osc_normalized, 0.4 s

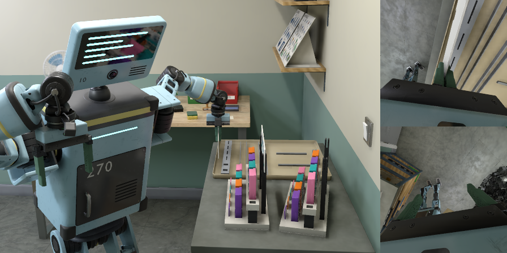R 380 -299 411, 0 -1 -100, 0 -100 1, 110. L -197 774 118, -1 0 -100, 70 71 0, 2. Base. Camera 1379 -766 833, -73 63 -28, 66 75 -3

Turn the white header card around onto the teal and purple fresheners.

[0.000, 0.000, 0.000, 0.000, 0.000, 0.000, -1.00, 0.361, -0.057, 0.259, 0.007, -0.005, 0.405, 1.00, 0.000, 0.000, 0.000]
